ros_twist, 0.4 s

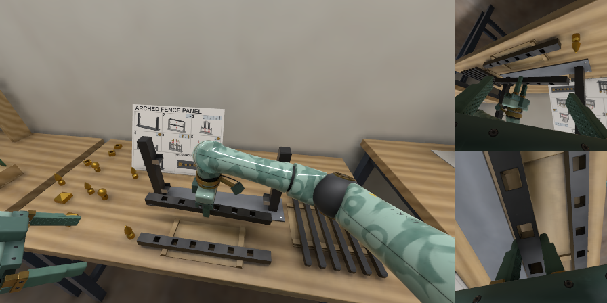R 557 -49 88, 3 8 -100, -93 38 0, 28. L 448 223 215, 29 -65 -70, 92 40 0, 110. Base. Head -14 36. Camera 198 -22 562, 79 -20 -58, -25 -97 0

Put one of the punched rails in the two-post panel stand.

right_twist: {linear: {x: 0.085, y: -0.034, z: 0.062}, angular: {x: 0.24, y: -0.11, z: -0.01}}
right_gripper: {position: 0.000}
left_twist: {linear: {x: 0.000, y: 0.000, z: 0.000}, angular: {x: 0.00, y: 0.00, z: 0.00}}
left_gripper: {position: 0.110}
cmd_vel: {linear: {x: 0.000, y: 0.000}, angular: {z: 0.000}}
head: {pan: 0.00, tilt: 0.00}
